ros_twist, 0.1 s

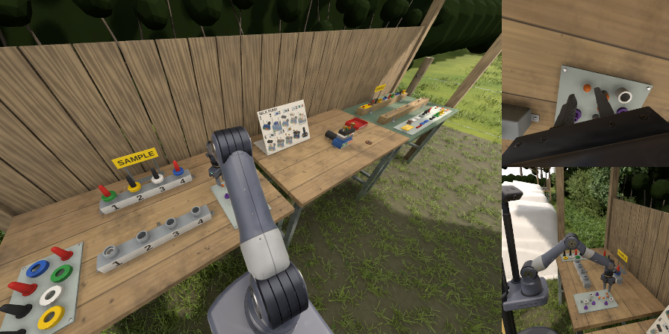R 626 -101 910, 0 0 -100, 48 -88 0, 36. Base. Camera 12 107 1579, 62 -41 -67, -55 -84 0

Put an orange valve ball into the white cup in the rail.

twist: {linear: {x: 0.000, y: -0.014, z: -0.006}, angular: {x: 0.02, y: -0.03, z: -0.01}}
gripper: {position: 0.036}
cmd_vel: {linear: {x: 0.000, y: 0.000}, angular: {z: 0.00}}
